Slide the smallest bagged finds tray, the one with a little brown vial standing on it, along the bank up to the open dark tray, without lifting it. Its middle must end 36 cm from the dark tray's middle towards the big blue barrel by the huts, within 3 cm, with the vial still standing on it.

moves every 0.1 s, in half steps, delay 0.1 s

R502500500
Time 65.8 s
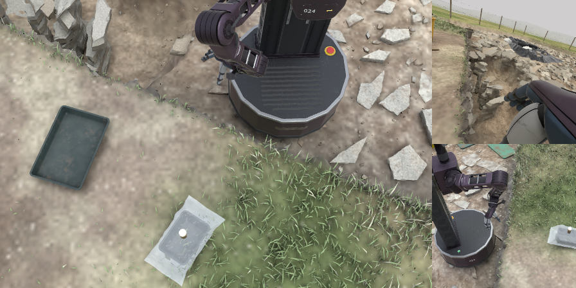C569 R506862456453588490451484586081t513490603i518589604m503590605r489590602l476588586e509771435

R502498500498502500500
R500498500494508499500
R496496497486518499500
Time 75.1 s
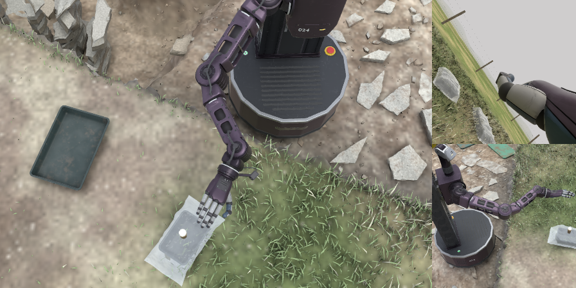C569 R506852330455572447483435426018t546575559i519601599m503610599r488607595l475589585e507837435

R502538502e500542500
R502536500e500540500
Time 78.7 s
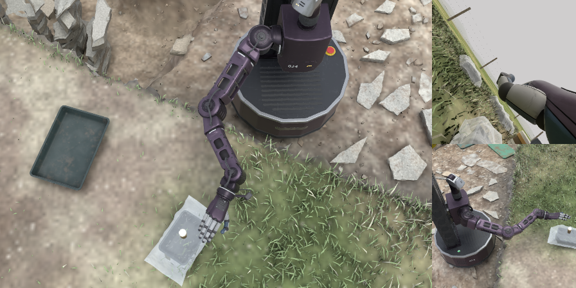C569 R506910330456573448483436425018t545575559i519601599m503610599r488607595l475588585e507896434

R488564488516504493500
R491556492511504494500
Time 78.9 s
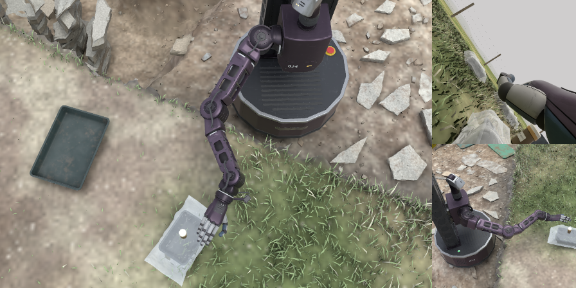C569 R504916328457577453480441422018t545575559i519601599m503610599r488607595l475588585e509897433

R495544495
R498538498
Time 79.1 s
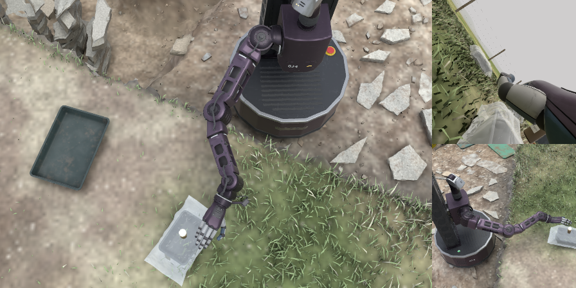C569 R503922328458580457478445420018t545575559i519601599m503610599r488607595l475588585e512898432

R500534500
R500532500
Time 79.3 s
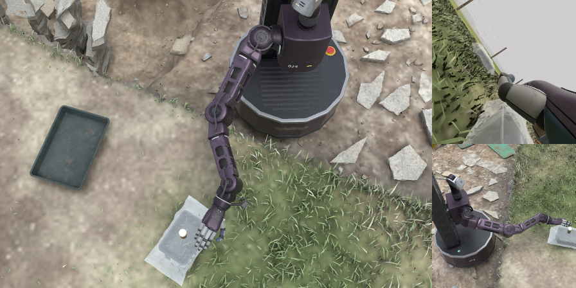C569 R503926327459580457477445419018t545575559i519601599m503610599r488607595l475588585e514900432

R502532500
R500534502502500500500l499499501
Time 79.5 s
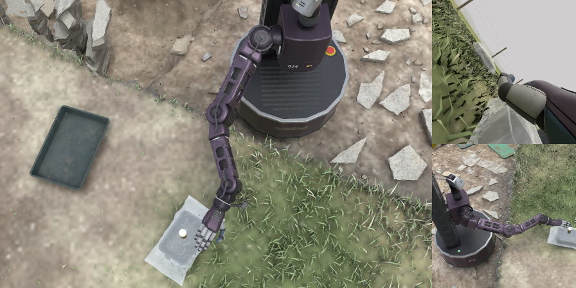C569 R503929327459580457477445420018t545575559i519601599m503610599r488608594l475590584e514901432

R500532502r500497502l498494504
Rr501494504l499491506
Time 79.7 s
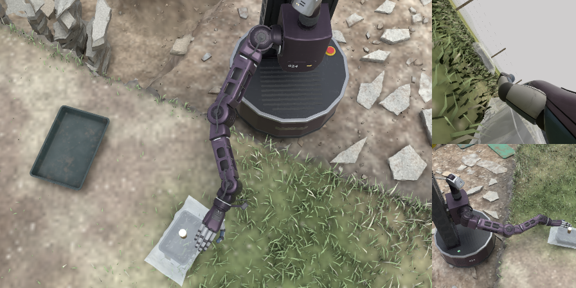C569 R503930327458579456478444420018t545575559i519601599m503611599r487611592l473594581e515902432

Rr501491506
R498522502
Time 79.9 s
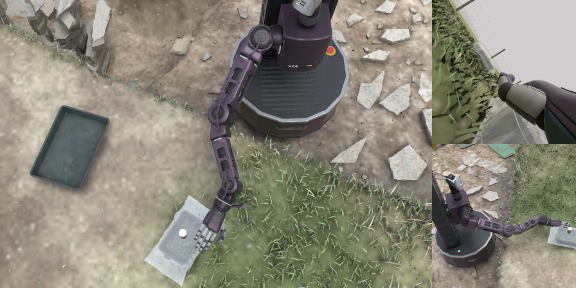C569 R503931327457579456478444420018t545575559i519601599m503611599r487612591l471595581e516903432

Rt501501499
R495522503
R492524513r501492505l502490507
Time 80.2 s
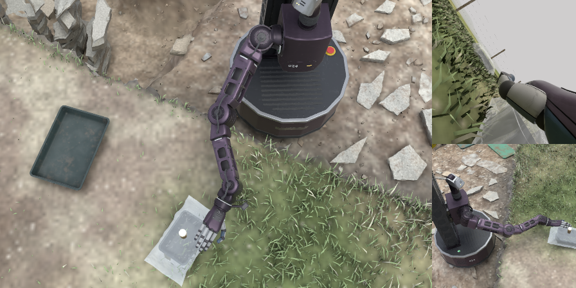C569 R504931327457579456479443420018t545575559i519601599m503611599r486611592l471595581e516903432

R487526526
R480526545r501491506e447508535
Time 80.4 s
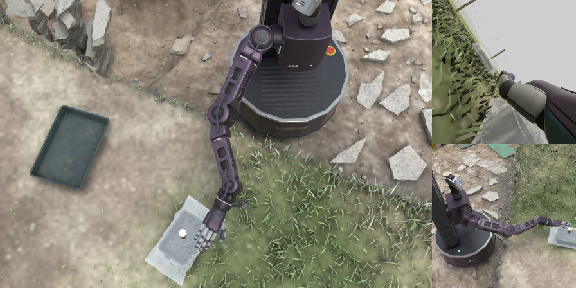C569 R503931328457578456479443420018t546576558i519601599m503611599r487612591l471595580e515903432

R473524560
R467524573m498498502l500489508
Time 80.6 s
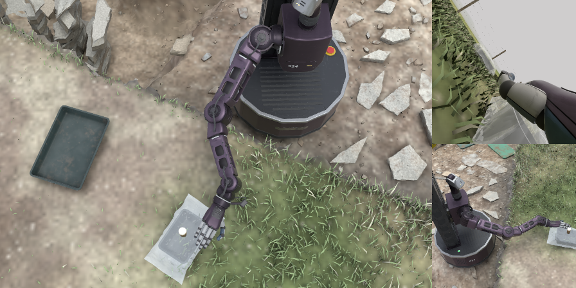C569 R503931331457579455480444420018t546576558i519601599m504612599r488613590l472596580e510904435

R463524579t500500499m497496502
R461524582m496495503
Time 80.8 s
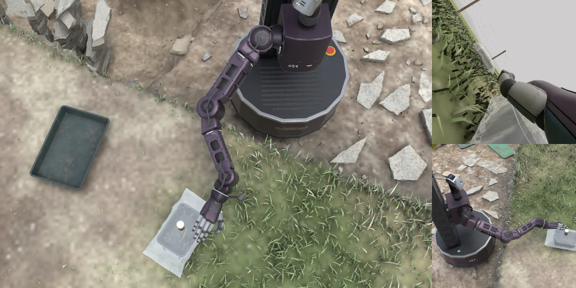C569 R500931337457579455480444420018t546576558i519601599m504612599r489613590l473596579e504904440

R460524584m496494503
R462524585m495493503
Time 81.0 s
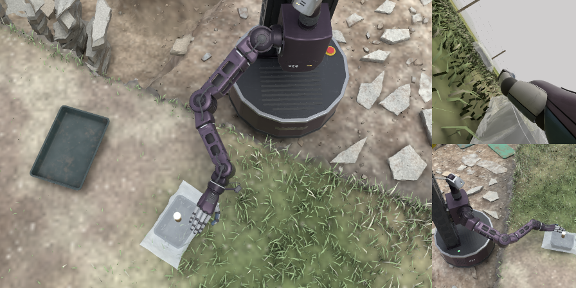C569 R497931344457578455480444420018t546576557i519601599m504612599r488613590l472596579e497904447

R462524585
R462524585m495493503e447480568
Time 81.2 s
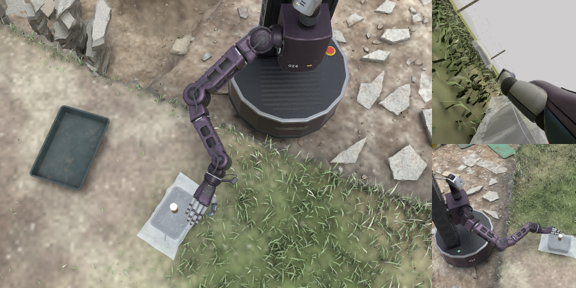C569 R494931352457578455480443420018t546576557i519601599m503611599r488613590l472596580e491904453

R462524585m496493503e449470570
R464524585
